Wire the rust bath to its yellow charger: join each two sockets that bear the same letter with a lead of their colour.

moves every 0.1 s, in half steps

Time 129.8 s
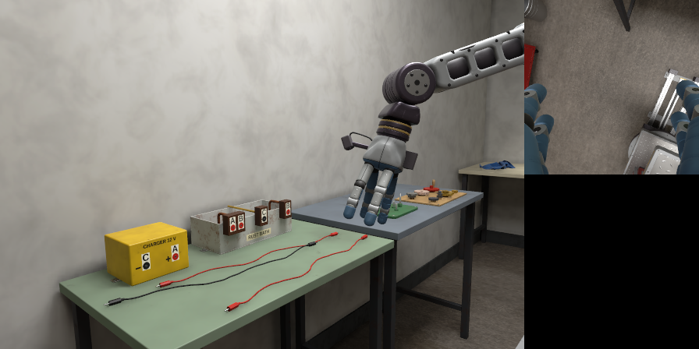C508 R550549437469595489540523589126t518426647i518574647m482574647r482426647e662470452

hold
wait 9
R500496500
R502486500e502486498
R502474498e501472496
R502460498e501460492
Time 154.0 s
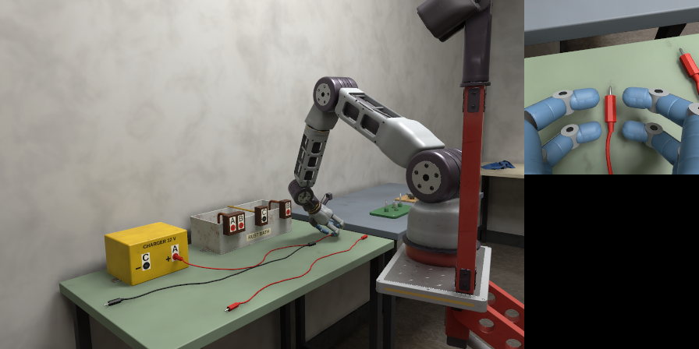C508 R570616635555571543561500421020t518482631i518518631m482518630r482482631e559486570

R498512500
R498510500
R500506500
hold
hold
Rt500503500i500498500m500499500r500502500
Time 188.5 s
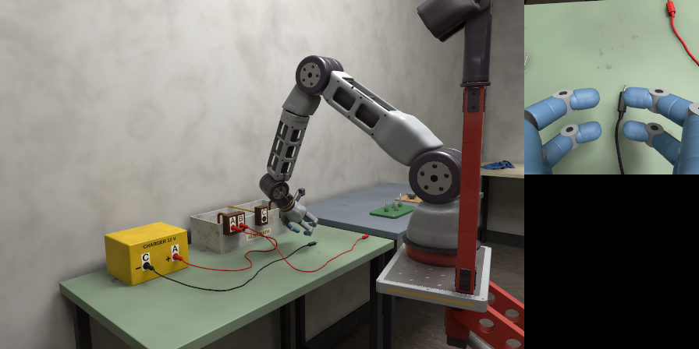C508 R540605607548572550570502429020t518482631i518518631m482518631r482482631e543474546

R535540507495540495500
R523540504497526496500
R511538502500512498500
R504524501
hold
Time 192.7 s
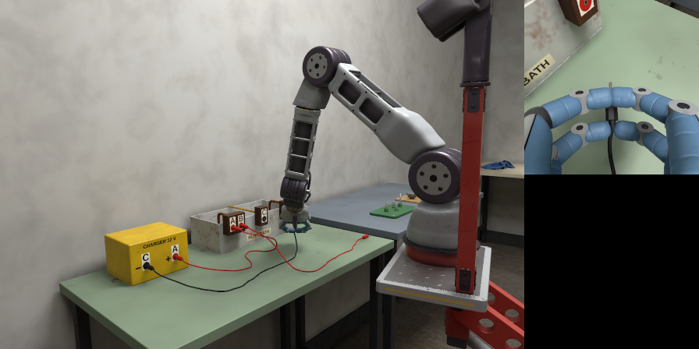C508 R529603608503570571600500496000t518495631i518504632m482509631r482491631e549468544

R467480497500440500500
R467480497498440498500
R465478499498440498500
R465478499498442500500
R464480504498446500500
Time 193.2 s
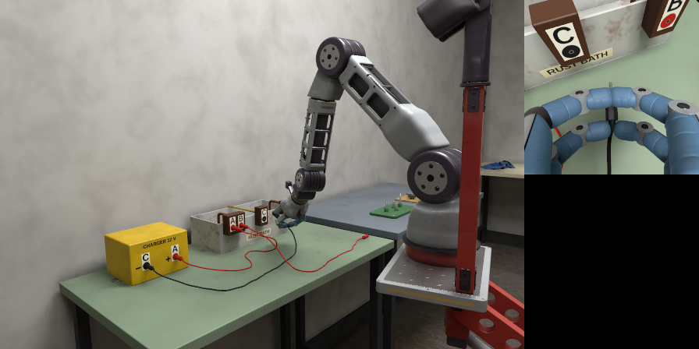C508 R519597607468572562589500547000t518495631i518504632m482509631r482491631e559462546

R463484508500454500500
R464490514500466500500
R467496519500480500500
R475500518500490500500
R487502510
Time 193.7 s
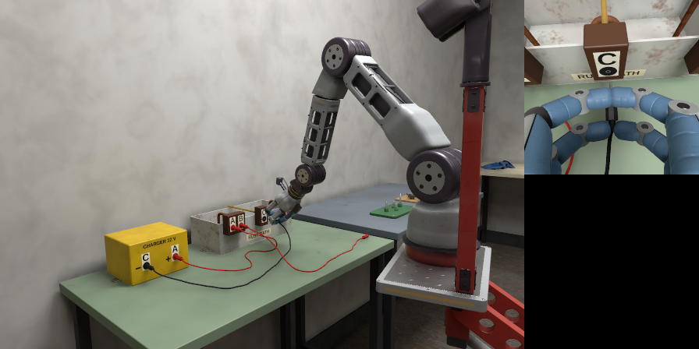C508 R510595611453572551573500568000t518495631i518504632m482509631r482491631e562462549

hold
hold
hold
R498500500
R496500503500498500500
R495498505
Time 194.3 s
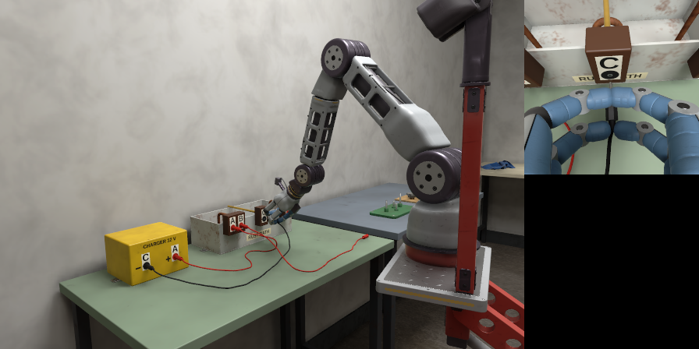C508 R510596611452572550573500569000t518495631i518504632m482509631r482491631e562462550

R495498507500498500500
R493498507
R491500507500498500500
R491500507
R491500509
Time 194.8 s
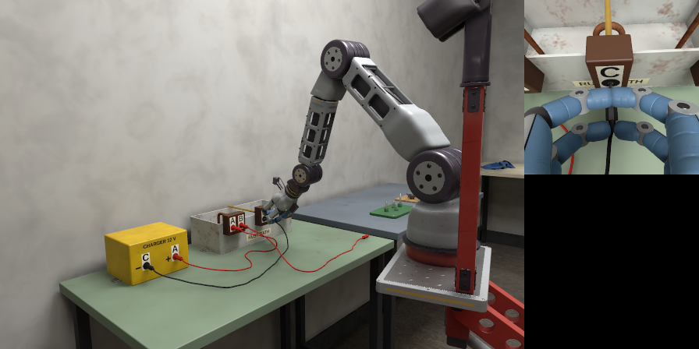C508 R508595613452572550572500570000t518495631i518504632m482509631r482491631e562463551

R491498509
R491498509
R491500507
R489500510
R487500510
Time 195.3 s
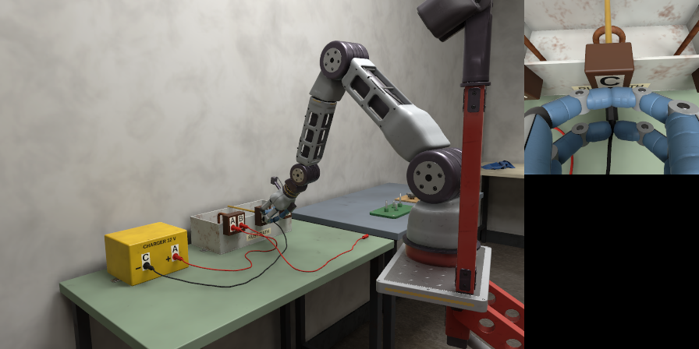C508 R506595615452572550572500570000t518495631i518504632m482509631r482492631e561464551

R488498512
R488500512
R486500514r500528476
R482500517r500528477
R481500519m500471477
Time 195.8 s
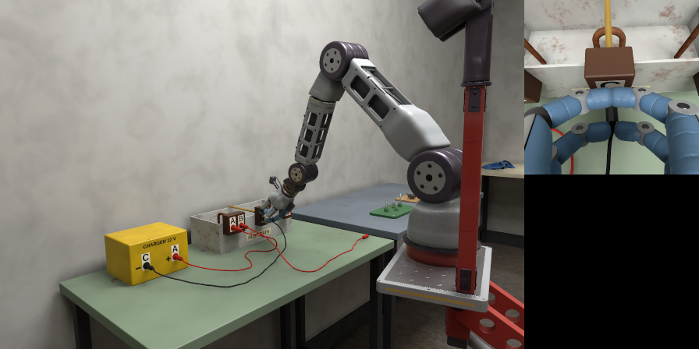C508 R505596615453573549572500570000t518495631i518504632m482510630r482491629e561464551

R500500500502500502500
Rm500471478
Rm500471476
Rr500528477
Rt500519483i500470472
Rt500518483i500471472
R502504500500500502500t500515486i500476478m500475481r500524482
R505504495t500510490i500481484m500480486r500519487
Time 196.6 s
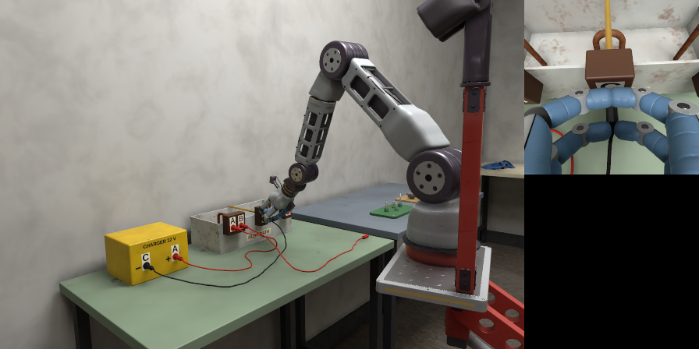C508 R505595615452572550572500570000t518495630i518504631m482509631r482492630e561464551

R507504493t500506494i500487490m500486491r500514492
Rt500502497i500494495m500492495r500508496
R504504497t500499500i500499499m500496498r500503499
hold
Rt500500499i500499499
Rt500499499i500500499m500497498r500502499
Rt500495500i500506500m500501499r500498500
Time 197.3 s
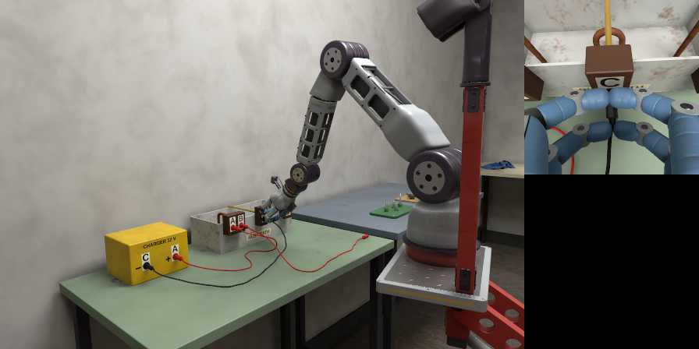C508 R506595615452572550572500570000t518491630i518505630m482509631r482492630e562464551

Rt500490501i500513501m500505500r500494500
Rt500491501i500513501m500506500r500493500
Rt500495500i500508500r500494500
Rt500499500
R506492497t500499500i500502500m500503500r500497500
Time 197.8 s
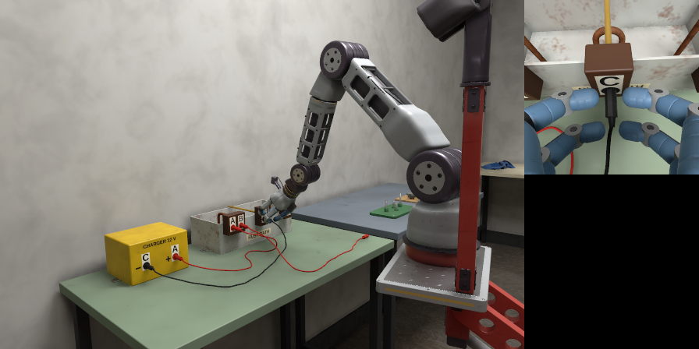C508 R506595615452572550572500570020t518482630i518518631m482515631r482485630e562464551

R517480491500502500500m500503500r500497500
R541474491500512500500
R568478495500526500500
R590488504500540500500m500501500
R605500512500550500500t500501500
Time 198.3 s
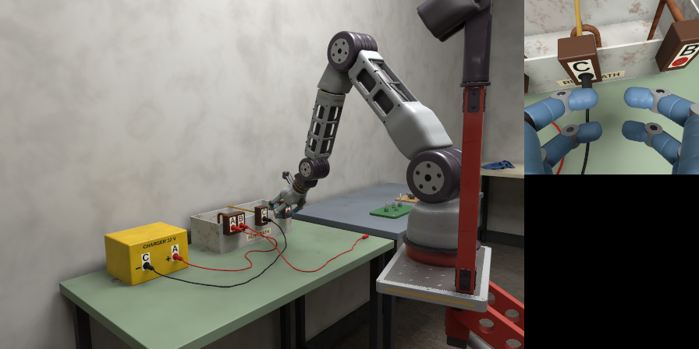C508 R520590614460572557582500557022t518481630i518519631m482518631r482482630e567458547

R610508517500556500500i500499500
R612514519500558500500
R612520519500558500500
R613522521500558500500
R613524521500558498500
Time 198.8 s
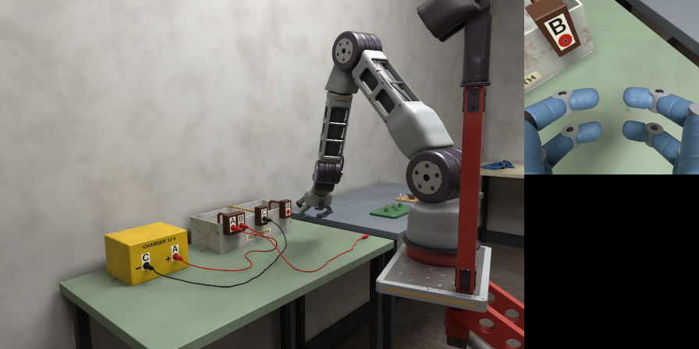C508 R550594619492572569600501510021t518482630i518518631m482518631r482482630e570458550

R613526521500560498500
R610528519500560500500
R610530519500560500500
R608532519500558500500
R604538520500558498500
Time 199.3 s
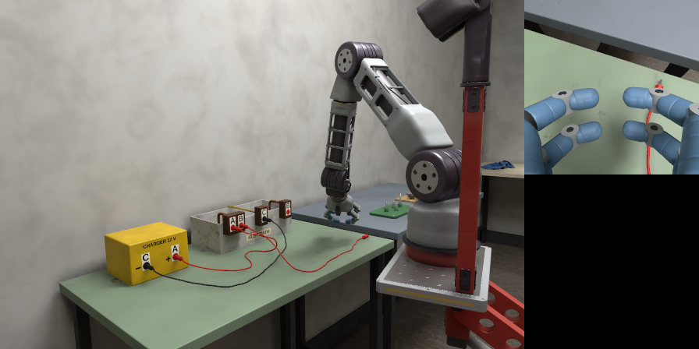C508 R580601623528572563591501459021t518482630i518518631m482518631r482482630e574464559

R594542518500554498500
R579548514500544498500
R556546509500530500500
R531544505500516500500
R512530502502508500500
